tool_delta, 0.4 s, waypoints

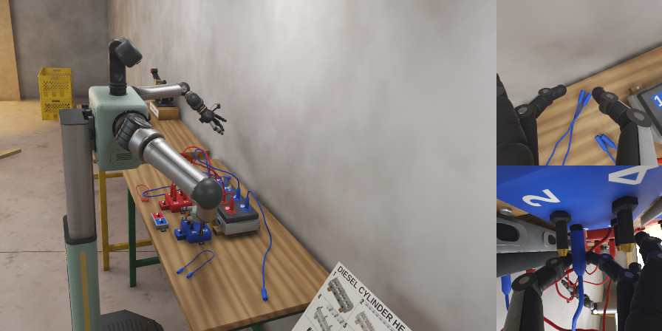R -132 934 1656, -16 49 85, -98 0 -18, 15, tips 0 -17 143, 23 77 145, 0 15 145, -23 78 145. L -86 729 2262, 71 70 2, -5 7 -100, 34, tips 0 26 145, 23 -101 131, 0 -25 147, -23 -102 129. Base. Camera 1026, 3 38 92, 100 -9 0

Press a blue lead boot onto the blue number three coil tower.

R502500501500502500523t500488501i500517491m500510500r500517490 L500500500500500501500t500500500i500498498m500500500r500500500 B500500500
